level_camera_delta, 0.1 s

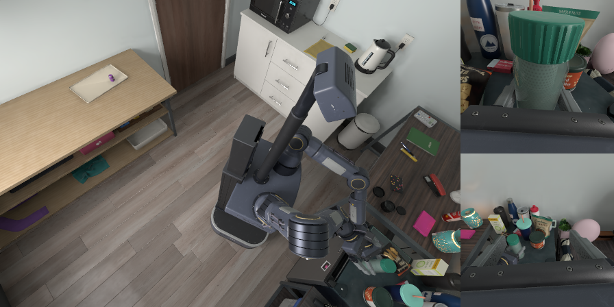R 622 838 35, 72 38 -58, -63 1 -78, 110. L 891 1179 -5, 41 28 -87, -91 0 -42, 61. Base. Camera 1186, 9 88 48, 100 -10 0

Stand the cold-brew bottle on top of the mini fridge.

R500500500 L500501500499499500527 B500500500
